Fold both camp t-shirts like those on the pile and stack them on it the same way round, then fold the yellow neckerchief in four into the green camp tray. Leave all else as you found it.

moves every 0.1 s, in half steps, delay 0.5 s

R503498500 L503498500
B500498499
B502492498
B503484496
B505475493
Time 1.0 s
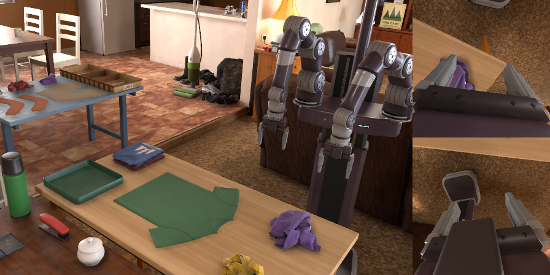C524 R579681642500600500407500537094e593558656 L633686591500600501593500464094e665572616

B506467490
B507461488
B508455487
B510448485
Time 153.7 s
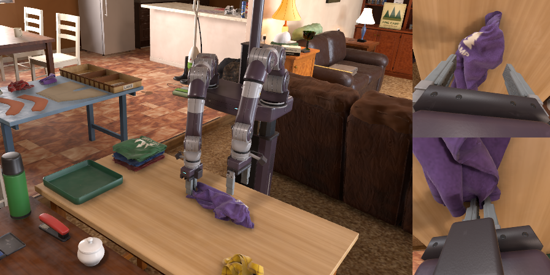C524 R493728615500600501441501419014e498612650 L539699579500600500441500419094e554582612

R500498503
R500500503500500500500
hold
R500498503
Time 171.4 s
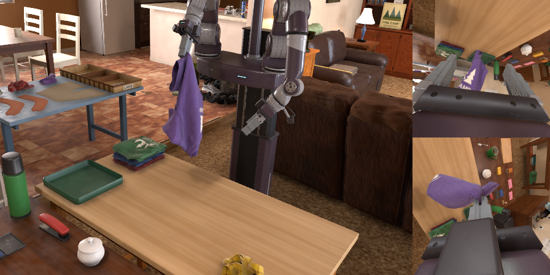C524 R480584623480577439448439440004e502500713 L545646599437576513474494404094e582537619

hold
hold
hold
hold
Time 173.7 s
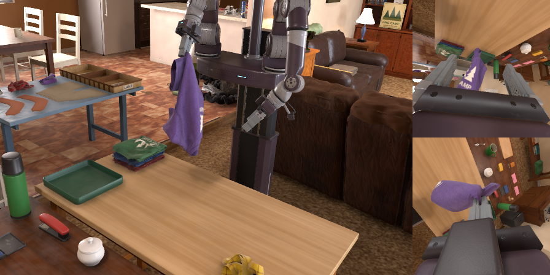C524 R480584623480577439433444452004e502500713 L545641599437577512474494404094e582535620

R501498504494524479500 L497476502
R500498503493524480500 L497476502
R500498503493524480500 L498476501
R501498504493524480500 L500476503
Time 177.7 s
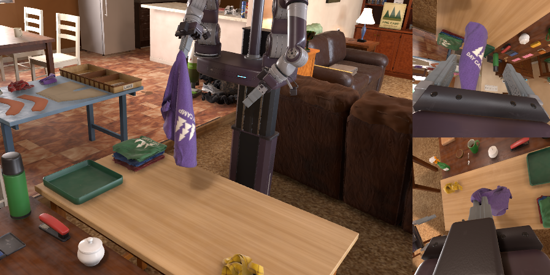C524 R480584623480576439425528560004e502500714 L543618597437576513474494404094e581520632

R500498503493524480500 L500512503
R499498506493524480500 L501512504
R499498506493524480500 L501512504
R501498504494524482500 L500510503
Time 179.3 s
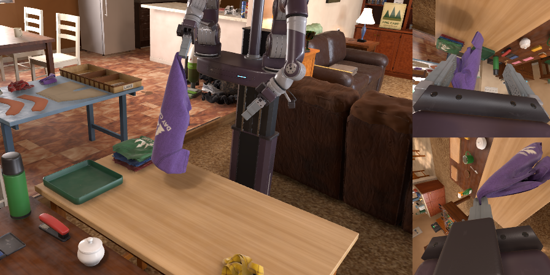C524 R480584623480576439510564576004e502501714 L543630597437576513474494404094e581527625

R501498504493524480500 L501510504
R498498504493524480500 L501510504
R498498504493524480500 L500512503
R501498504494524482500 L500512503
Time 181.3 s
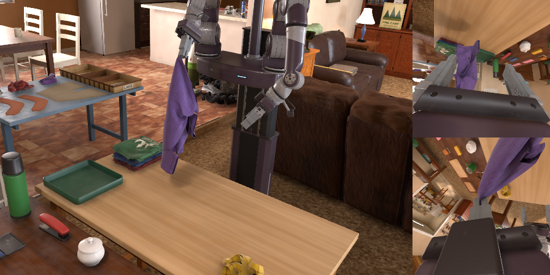C524 R480584623480577439566557550004e502501714 L543638597437576513474494404094e581533621

hold
hold
hold
hold
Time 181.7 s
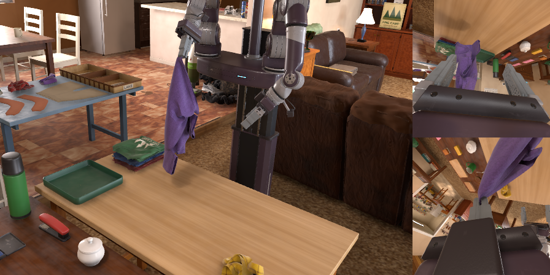C524 R480584623480577439566557550004e502501714 L543638597437576513474494404094e581533621

hold
hold
hold
hold
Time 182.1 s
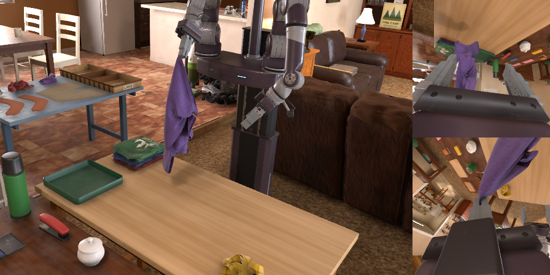C524 R480584623480577439566557550004e502501714 L543638597437576513474494404094e581533621

hold
hold
hold
hold
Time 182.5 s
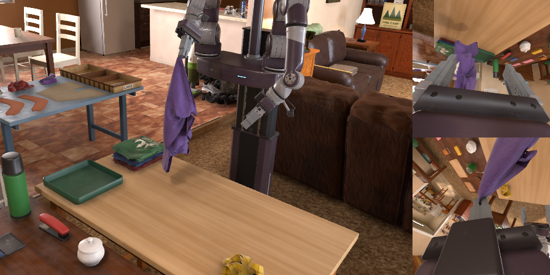C524 R480584623480577439566557550004e502501714 L543638597437576513474494404094e581533621

hold
hold
hold
hold
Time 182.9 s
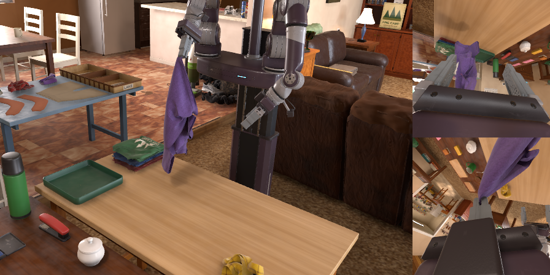C524 R480584623480577439566557550004e502501714 L543638597437576513474494404094e581533621

hold
hold
hold
hold
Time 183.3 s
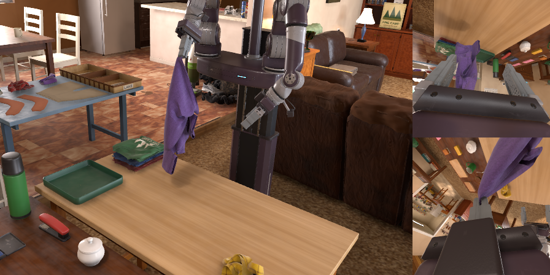C524 R480584623480577439566557550004e502501714 L543638597437576513474494404094e581533621

hold
hold
hold
hold
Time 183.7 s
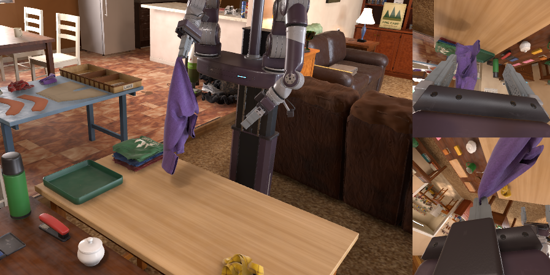C524 R480584623480577439566557550004e502501714 L543638597437576513474494404094e581533621

hold
hold
hold
hold
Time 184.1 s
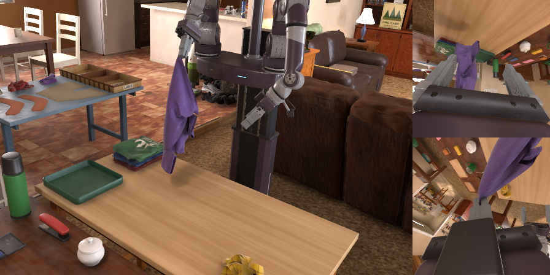C524 R480584623480577439566557550004e502501714 L543638597437576513474494404094e581533621

hold
hold
hold
hold
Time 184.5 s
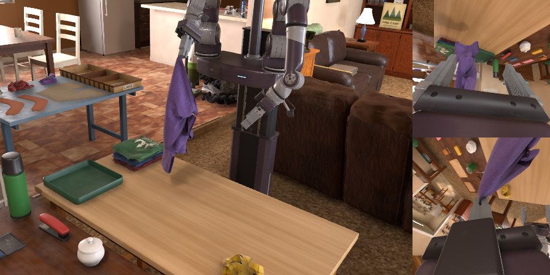C524 R480584623480577439566557550004e502501714 L543638597437576513474494404094e581533621

hold
L476512511497506500500
L453526518496512498500
L446532521496514498500
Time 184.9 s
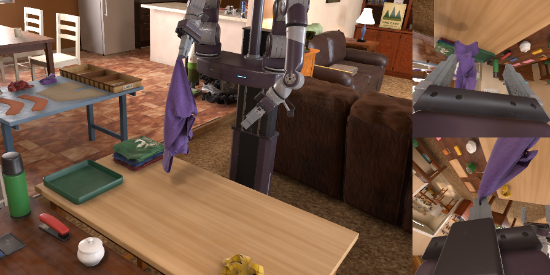C524 R480584623480577439566557550004e502501714 L543638597437576513474494404094e581533621

L444532523494514499500
L446530521494514499500
L448530525494514499500
L448530525494514499500
L448532525494514499500
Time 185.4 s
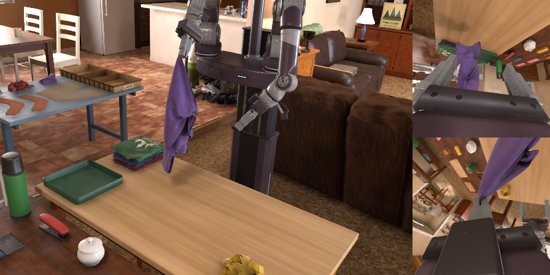C524 R480584623480577439566557550004e502501714 L537642599438577515468493406094e577535620

L450532526496514498500
L450530526496516498500
L450532526496516498500
R501498504 L454530525496516498500
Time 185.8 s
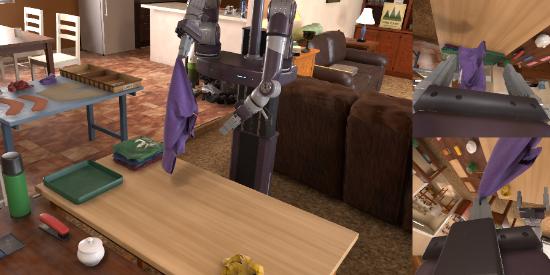C524 R480584623480577439566557550004e502501714 L525650603441579519457490410094e568540619

L471516518
hold
hold
hold
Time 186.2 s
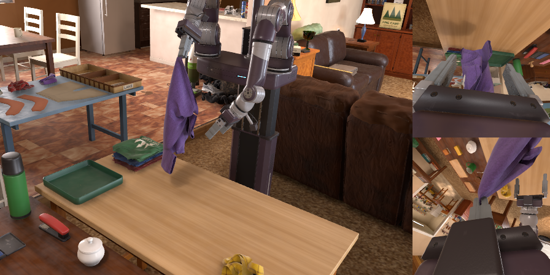C524 R480584623480577439566557550004e502501714 L514657608445580524447488416094e559546619

hold
hold
L501500502
L501500502
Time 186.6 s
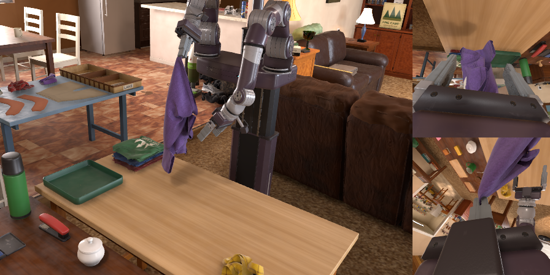C524 R479584623480577439566557550004e502501715 L508660610447581526442488419094e553550620

hold
hold
hold
hold
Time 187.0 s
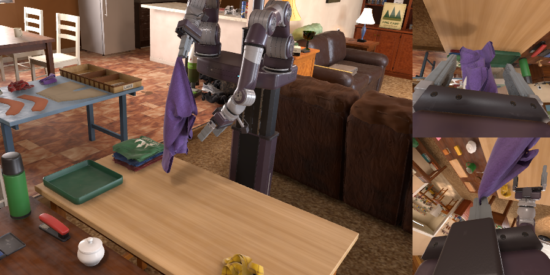C524 R480584623480577439566557550004e502501715 L509660610447581525442488419094e553550620

hold
hold
hold
hold
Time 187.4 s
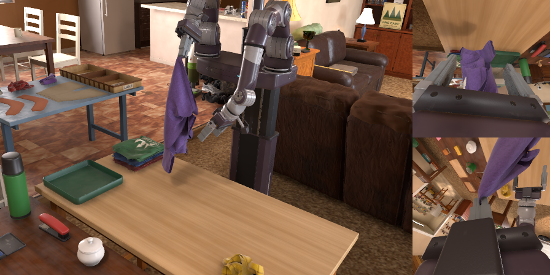C524 R480584623480577439566557550004e502501715 L509660610447581525442488419094e553550620

hold
hold
hold
hold
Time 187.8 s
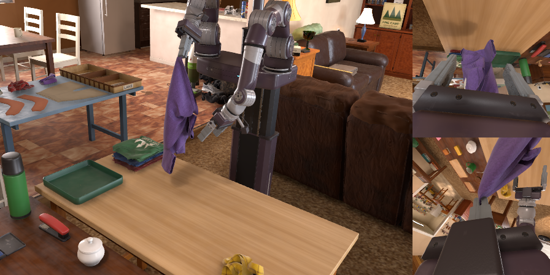C524 R480584623480577439566557550004e502501715 L509661610447581525442488419094e553550619

hold
L483504508500502500493
L467510513500502500485
L464512515
L468510517500500500495
L472508519
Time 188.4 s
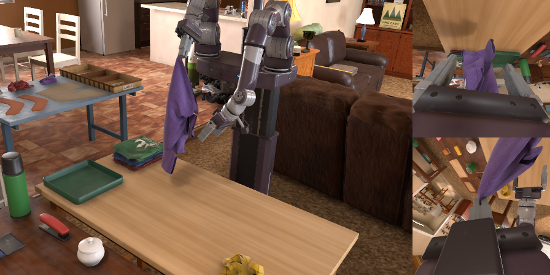C524 R480584623480577439566557550004e502501715 L509660610447581525442488419094e553550620

L476506518
L479506519
L477504520498500501495
L479504519
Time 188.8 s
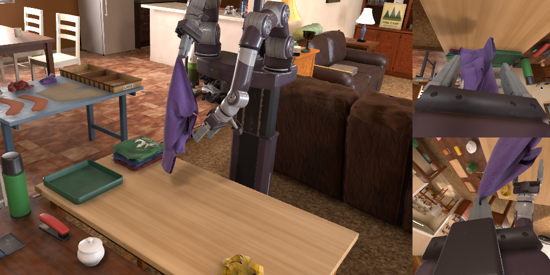C524 R480584623480577439566557550004e502501715 L502663612448581526441488420073e549552620

L481502517500500500497
L481502517
L484500515e485502504
L492500509e490500500
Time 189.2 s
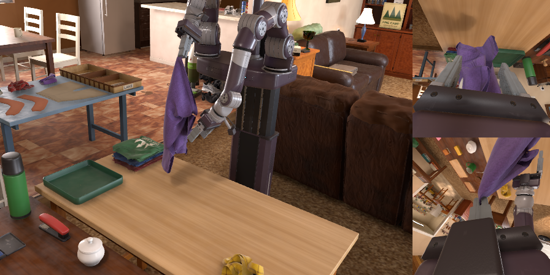C524 R480584623480577439566557550004e502501715 L497665616448581526442488420068e545554623

L498498504e497500500
Le500500500
hold
hold
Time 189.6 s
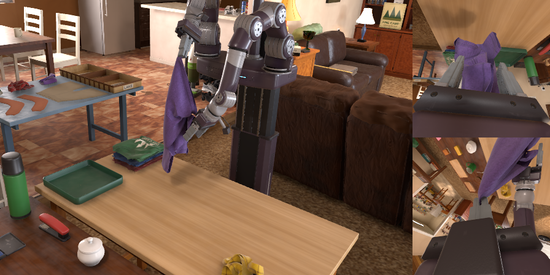C524 R479584623480577439566557550004e502501715 L492666619448581526441488420066e541555625

hold
hold
hold
hold
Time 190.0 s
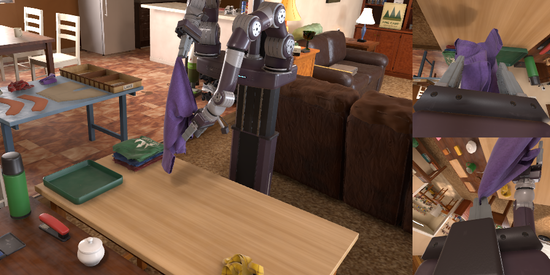C524 R479584623480577439566557550004e502501715 L491666620448581526441488420066e540555625

L495502506
L487504510500500500496
L484504512
L486504511
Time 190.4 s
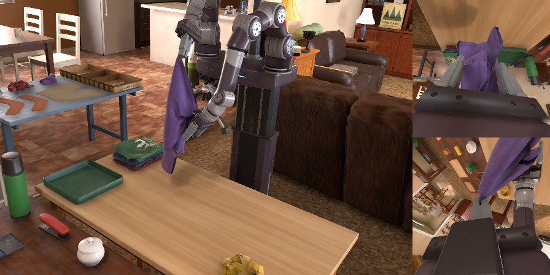C524 R479584623480577439566557550004e502501715 L491666620448581526442488420066e540555625

L492502506
hold
hold
L502498503
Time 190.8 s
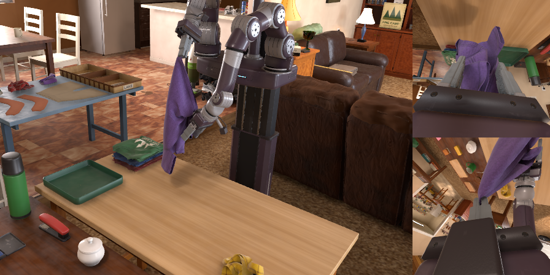C524 R480584623480577439566557550004e502501715 L489667621448581526442488420062e539556626

L502498503498500501480
hold
hold
L500498503501500502490
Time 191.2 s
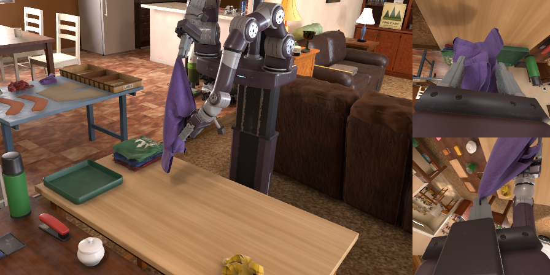C524 R479584623480577439566557550004e502501715 L487667622448581526442488420062e538557627

L501498502501500502490
L501500502500500500490
hold
L501498502500500500497
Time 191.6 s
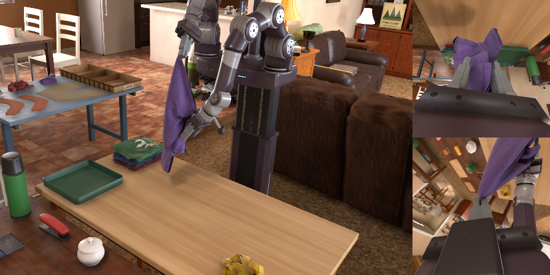C524 R480584623480577439566557550004e502501715 L488667622447581526442487420042e538557627

hold
hold
L501498502500500500491
L501498502500500500491
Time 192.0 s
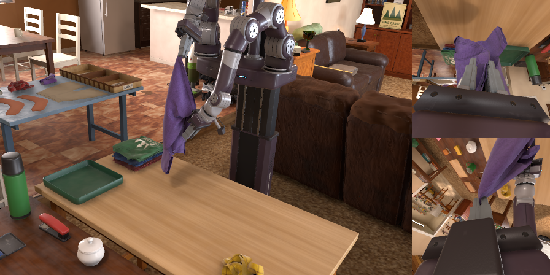C524 R479584623480577439566557550004e502501715 L487667622447581526442487420022e538557627

L501498502500500500495
L501498502500500500495
hold
hold
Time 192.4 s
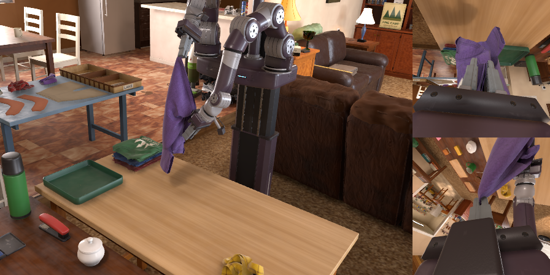C524 R479584623480577439566557550004e502501715 L488667622447581526442488420009e538557627

hold
hold
hold
hold
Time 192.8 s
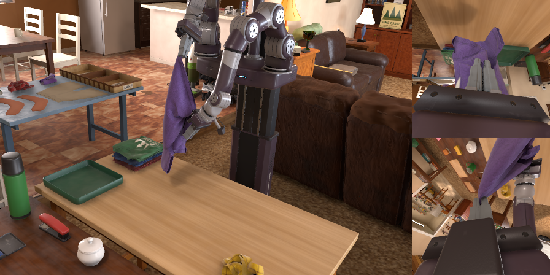C524 R479584623480577439566557550004e502501715 L487667622447581526442488420007e538557627

hold
hold
R501498504503490510500 L506494498497498500500
R499500506507478520500 L514490495493498500500
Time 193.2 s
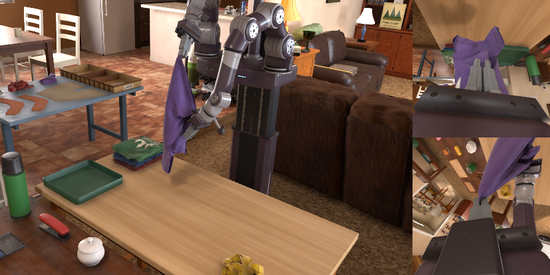C524 R479584623480577439566557550004e502501715 L487667622447581526442488420007e538557627

R498498507509474521500 L517488492493498500500
R495498506507474522500 L514488492493498500500e517490509
R494498505507474522500 L513486490493498500500e521490514
R495500506507474522500 L514484492493498500500
R495498506507474522500 L514484492493498500500
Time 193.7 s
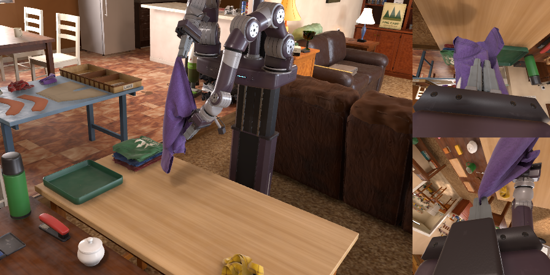C524 R479584624479577439557560556004e502501715 L489666621447581524442486420007e539556627

R496500508510474523500 L515486493493498500500
R496498508510474523500 L514482492493498500500e521488514
R495498506507474522500 L513480490493498500500
R495498506507476522500 L514480492493498500500
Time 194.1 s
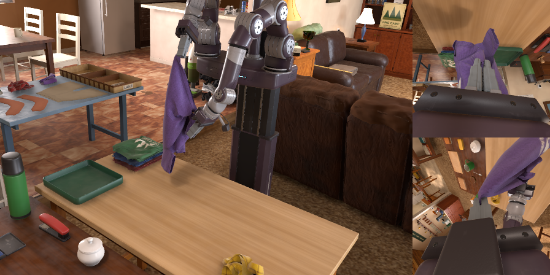C524 R478584624479577439537564568004e502501715 L491664619446582519444482420007e542554629

R493500508509474521500 L512482493494498502500
R493498508510474523500 L512480493494498502500e518488514
R493498508507474522500 L514480492494498499500e521488517
R495498509507474522500 L515478491494498499500e519486515
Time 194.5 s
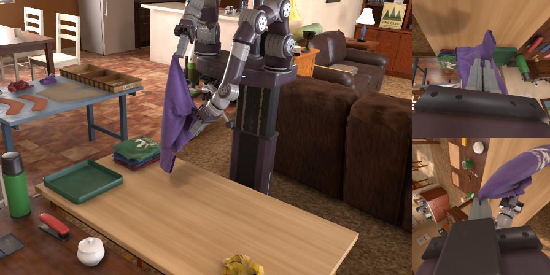C524 R477584625478577440511563577004e502500714 L494661617446583514445477420007e546551632

R493498508507474522500e500498500 L513476490493498500500e517486515
R493500508510474523500e501506504 L513476490492496499500e517486519
R492500509511476521500e501504504 L513476490492496499500e519486521
R492498509510476520500e500500503 L515474491493498498500e519486521
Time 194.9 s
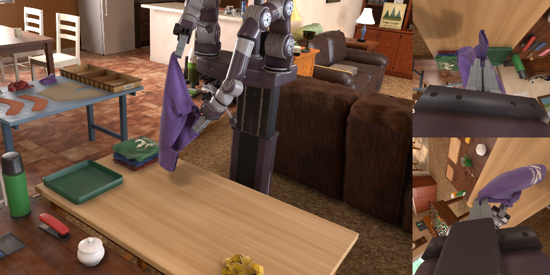C524 R475585626477577441485558580004e502500715 L497657615445583509446473420007e550548634

R490498510510474523500e500498503 L516472488492498496500e520482520
R491498512510474523500e500498503 L516470488490496497500
R491498512511474521500 L514468489492496499500
R491498512511474521500 L514468489493498498500
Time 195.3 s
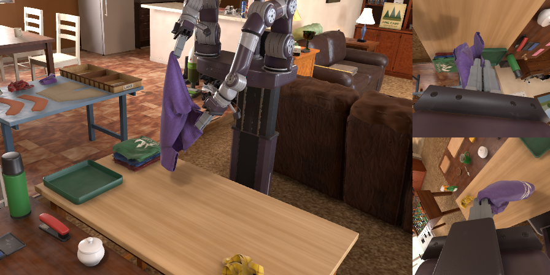C524 R473585628475577441458546578004e502500716 L500651612445583502448468420007e555544639

R490500510509474521500 L514468489492498496500
R489500509509474521500 L514466489490498497500
R490498510510476520500 L513468490493498498500
R495496509507486512500 L508478494496498498500
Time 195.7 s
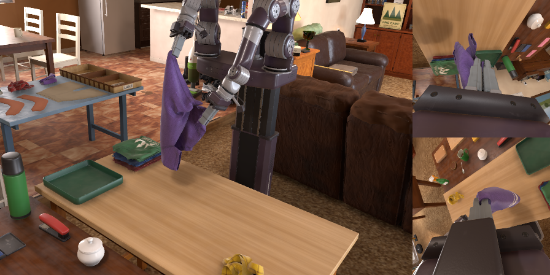C524 R471585629474578443436531571004e501500716 L504645609446584496450464421007e559540644

L504492499
hold
R500498500
hold
